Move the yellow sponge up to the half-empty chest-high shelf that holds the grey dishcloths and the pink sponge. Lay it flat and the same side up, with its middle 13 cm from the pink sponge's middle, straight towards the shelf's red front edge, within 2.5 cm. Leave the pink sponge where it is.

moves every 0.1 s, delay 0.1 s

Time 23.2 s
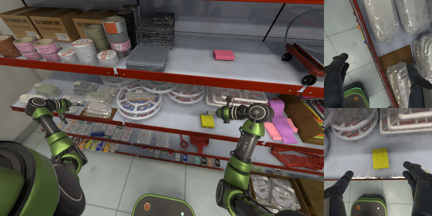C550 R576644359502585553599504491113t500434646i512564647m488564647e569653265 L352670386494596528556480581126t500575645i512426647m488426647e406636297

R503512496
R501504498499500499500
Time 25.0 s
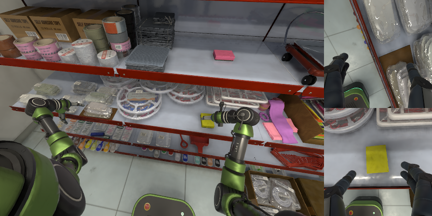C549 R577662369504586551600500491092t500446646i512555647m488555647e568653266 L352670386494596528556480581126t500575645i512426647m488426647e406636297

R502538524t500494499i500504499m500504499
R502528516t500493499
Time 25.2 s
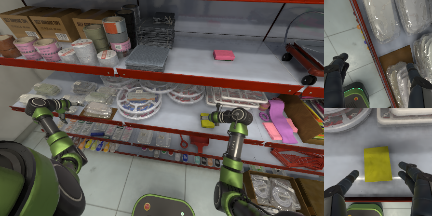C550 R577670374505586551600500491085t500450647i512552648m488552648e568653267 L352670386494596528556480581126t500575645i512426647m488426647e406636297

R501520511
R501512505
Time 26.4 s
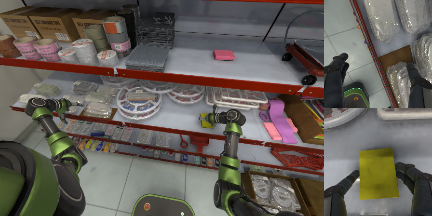C550 R577677378505586551600499491077t500452646i512546646m488546646e568652268 L352670386494596528556480581126t500575645i512426647m488426647e406636297

Rt500501500i500498500m500498500
Rt500505499i500496500m500496500
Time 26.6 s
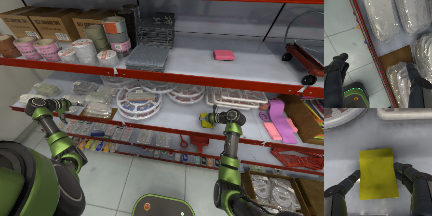C550 R577677378505586551600499491071t500454646i512542647m488543647e568652268 L352670386494596528556480581126t500575645i512426647m488426647e406636297

Rt500509499i500494500m500493500
R501498499t500511499i500492500m500491500
R501491499t500510499i500492499m500491499
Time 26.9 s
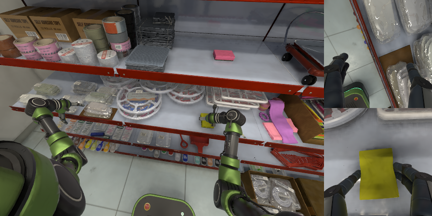C550 R577677378505586551600499491065t500458645i512540647m488541647e568652268 L352670386494596528556480581126t500575645i512426647m488426647e406636297

R501482498t500509499i500492499m500491499
R500469495t500509499i500492499m500491499
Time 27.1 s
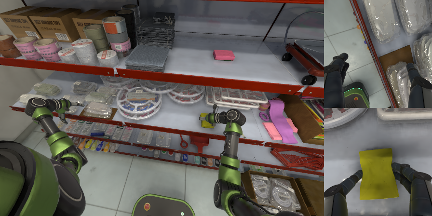C550 R577676378505586551600499491059t500461645i512537646m488538646e568652268 L352670386494596528556480581126t500575645i512426647m488426647e406636297

R499459489m500491499
R498455480m500493500
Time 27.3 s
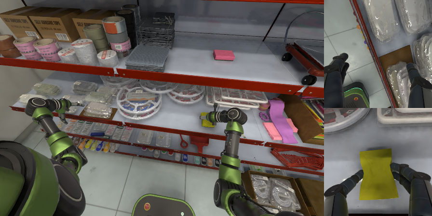C550 R577671377505586551600499491055t500463645i512534646m488536646e569652269 L352670386494596528556480581126t500575645i512426647m488426647e406636296

R497457472t500504500i500497500m500495500
R497467471t500503500
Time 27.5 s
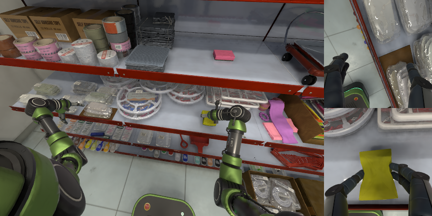C550 R577663374505585552600499491053t500464645i512533646m488535646e569652268 L352670386494596528556480581126t500575645i512426647m488426647e406636296

R498477476t500502500i500499500
R499488485t500502500m500497500
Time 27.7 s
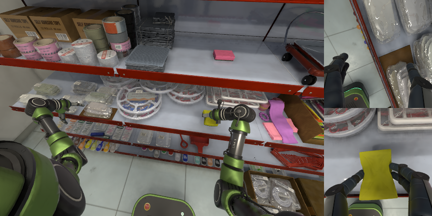C550 R576657369505585552600499491054t500463645i512533646m488535647e568653267 L352670386494596528556480581126t500575645i512426647m488426647e406636296

Ri500499500
Rt500502500
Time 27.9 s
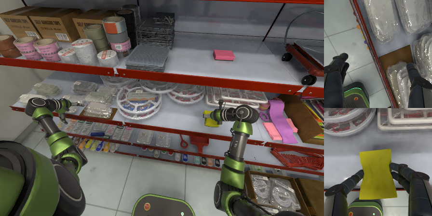C549 R576655367505586552600499491055t500462645i512534646m488536647e568653267 L352670386494596528556480581126t500575645i512426647m488426647e406636297

Ri500499500
Rm500497499
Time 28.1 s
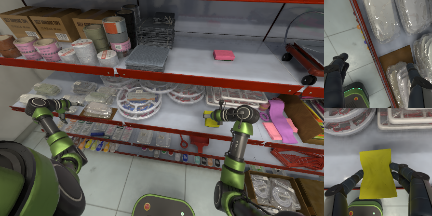C550 R576655367505586551600499491057t500461645i512534646m488536647e568653267 L352670386494596528556480581126t500575645i512426647m488426647e406636297

R501499499
R501494497501500501500t500503500
R501486492502500502500m500497500
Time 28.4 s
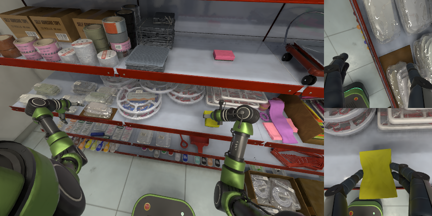C550 R576655366505586551600500491057t500461646i512535647m488536647e568653267 L352670386494596528556480581126t500575645i512426647m488426647e406636297

R501472485504501503500i500499500
R501457478506502504500
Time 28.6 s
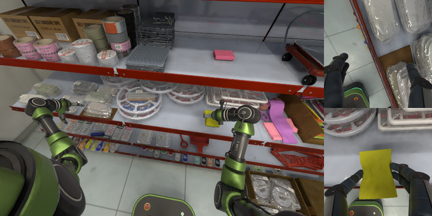C550 R576651365504585553600501491058t500461646i512535647m488537647e569653266 L352670386494596528556480581126t500575645i512426647m488426647e406636296

R501445474508502505500
R501438474509502506500i500498500
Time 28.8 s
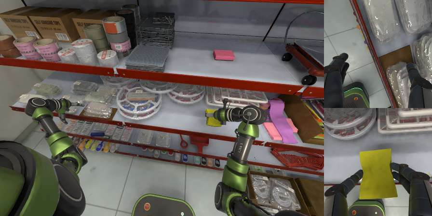C550 R576643361502583556599504490058t500461646i512535647m488537647e569653266 L352670386494596528556480581126t500575645i512426647m488426647e406636296

R501434477510502506500t500505500i500497500m500495500
R501432481509503506500
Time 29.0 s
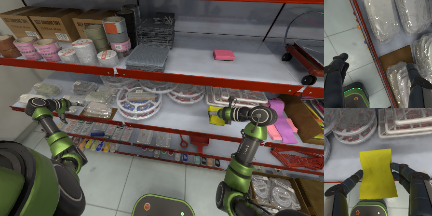C549 R576632357500579561599508489058t500461646i512535647m488537647e571652267 L352670386494596528556480581126t500575645i512426647m488426647e406636297

R502430486509503505500m500495499
R504429491508503504500t500504499
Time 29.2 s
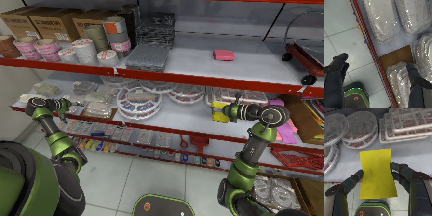C549 R576620355499576565598512487057t500461646i512535647m488537647e574650271 L352670386494596528556480581126t500575645i512426647m488426647e406636297

R505429496508503503500
R504429498507502503500t500503500i500498500m500497500
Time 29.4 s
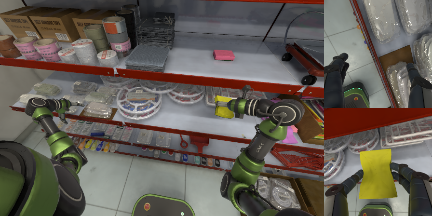C549 R577608354499573569598515486057t500462646i512535647m488536647e579646278 L352670386494596528556480581126t500575645i512426647m488426647e406636297

R504430503506502502500t500503500
R505431509505502502500
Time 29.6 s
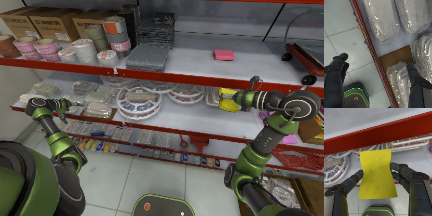C549 R577596354499570571598517486058t500461646i512535647m488537647e583641286 L352670386494596528556480581126t500575645i512426647m488426647e406636297

R507438523504501500500
R510450538502501499500
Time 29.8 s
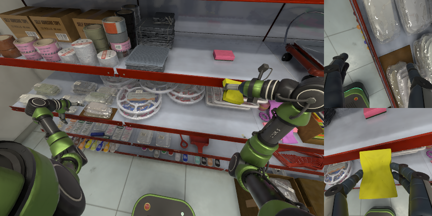C549 R578585357499569573597518485058t500461646i512535647m488537647e587633294 L352670386494596528556480581126t500575645i512426647m488426647e406636297

R513466553499501498500
R514482562497501496500t500503500
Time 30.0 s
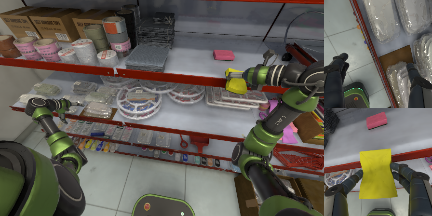C549 R580578365500569573597516485058t500461646i512535647m488537647e589625301 L352670386494596528556480581126t500575645i512426647m488426647e406636297

R514494567496500495500
R514501569495499494500
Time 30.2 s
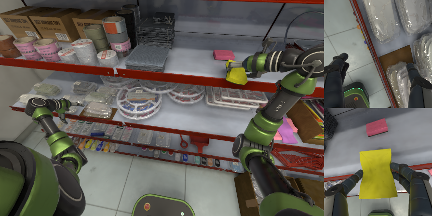C550 R582576377502571571598514484058t500460646i512535647m488537647e588620306 L352670386494596528556480581126t500575645i512426647m488426647e406636296

R513510566494499494500t500504499
R512520560491499494500t500505499i500497499m500495499
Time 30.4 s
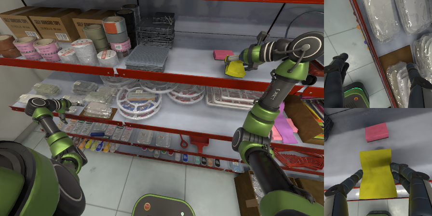C550 R584577388503573568598510484058t500460646i512535647m488537647e587615311 L352670386494596528556480581126t500575645i512426647m488426647e406636296

R510528548489500494500
R507530533488500495500
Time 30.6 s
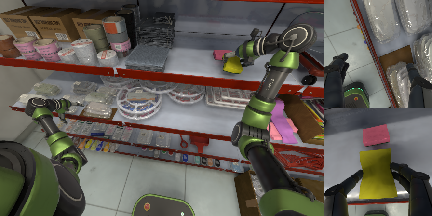C550 R586582397506577563599506484057t500461645i512534647m488536647e586611314 L352670386494596528556480581126t500575645i512426647m488426647e406636296

R505527519490500497500i500498500m500496500
R503521509492500498500
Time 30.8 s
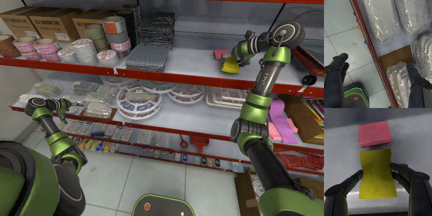C550 R587587401507581558599502484057t500461645i512534646m488536647e584609315 L352670386494596528556480581126t500575645i512426647m488426647e406636296

R502514504495500499500t500503500i500499500m500497500
R501507501
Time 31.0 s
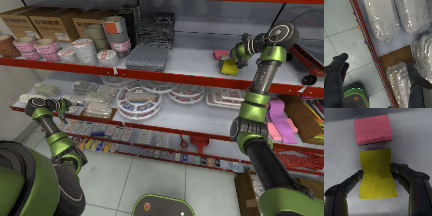C550 R587590402508583554599501484057t500461645i512535647m488537647e584608315 L352670386494596528556480581126t500575645i512426647m488426647e406636296

hold
R501501499
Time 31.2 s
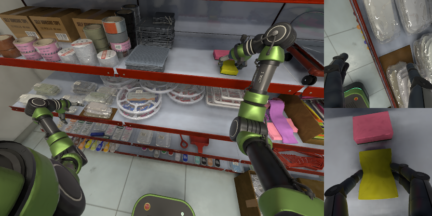C550 R587590403508584554599500484058t500461646i512535647m488537647e584608315 L352670386494596528556480581126t500575645i512426647m488426647e406636296

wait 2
Rt500504500
Ri500497500
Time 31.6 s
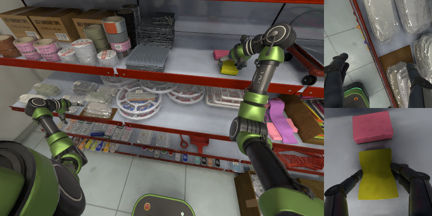C550 R587590403508584554599500484059t500460646i512536647m488537647e584608315 L352670386494596528556480581126t500575645i512426647m488426647e406636296

Rt500502500i500499500m500498500
Rt500495500i500508500m500506500
Rt500486500i500517500m500515500
Rt500485500i500518500m500517500
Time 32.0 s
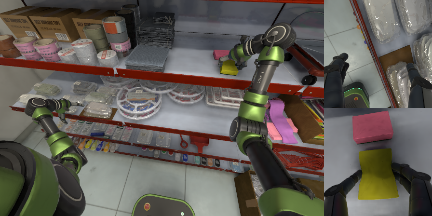C550 R587590403508584554599500484072t500454646i512543647m488543647e584608315 L352670386494596528556480581126t500575645i512426647m488426647e406636296

Rt500487499i500514499m500515499
Rt500494499i500506499m500507499
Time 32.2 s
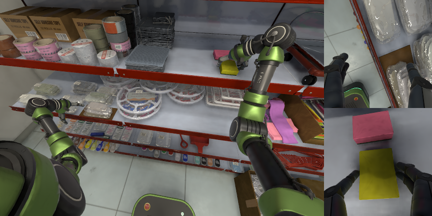C550 R587590403508584554599500484091t500445646i512553647m488553647e584608315 L352670386494596528556480581126t500575645i512426647m488426647e406636296

Rt500498500
hold
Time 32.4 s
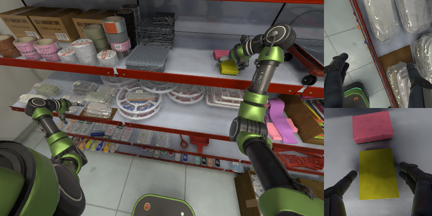C550 R587590403508584554599501484096t500443646i512555646m488556646e584608315 L352670386494596528556480581126t500575645i512426647m488426647e406636296

R500494496501500500500t500501500
R500486491504500500500
R498475480508500501500
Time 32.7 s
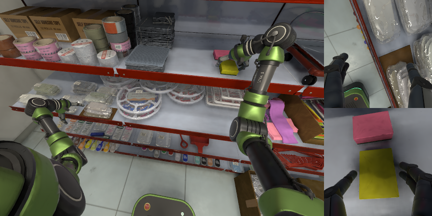C550 R587589402508583555599501484095t500444645i512555646m488556646e584608315 L352670386494596528556480581126t500575645i512426647m488426647e406636296

R496466466512501503500
R493466452513501505500
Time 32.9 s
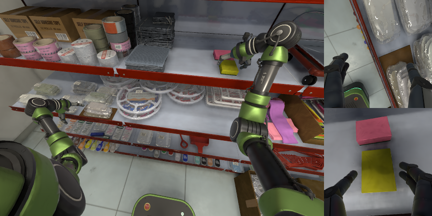C550 R586584398508580560599503484095t500444645i512555646m488556646e585610314 L352670386494596528556480581126t500575645i512426647m488426647e406636296

R491475439512501507500
R491487433509501508500
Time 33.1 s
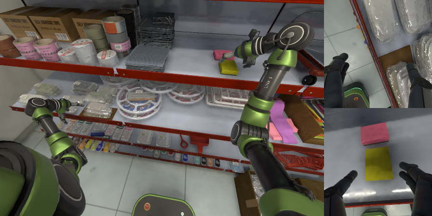C550 R585578389506575566598507483095t500444645i512555646m488556646e586614311 L352670386494596528556480581126t500575645i512426647m488426647e406636296

R490494432507501508500
R492498440505501508500
